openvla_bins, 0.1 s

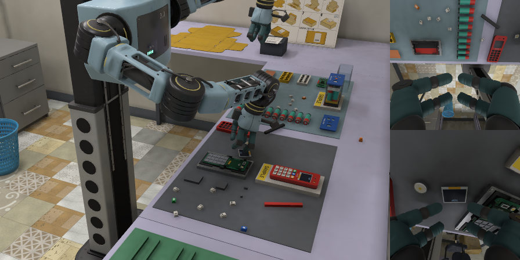R 132 55 1299, -30 84 46, 0 48 -88, 36, tips 19 -26 111, 19 26 110, -19 26 111, -19 -26 111. L 223 -308 1500, -11 85 51, -39 44 -81, 7, tips 19 12 109, 19 -12 109, -19 -12 109, -19 12 109. Base. Camera 1492, 0 -88 -48

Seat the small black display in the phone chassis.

127 131 130 128 128 128 83 128 128 128 128 128 128 128 128 128 128 128 128 128 128 128 128 128 128 17 128 128 128 128 128 128 128 128 128 128 128 128 128 128 128
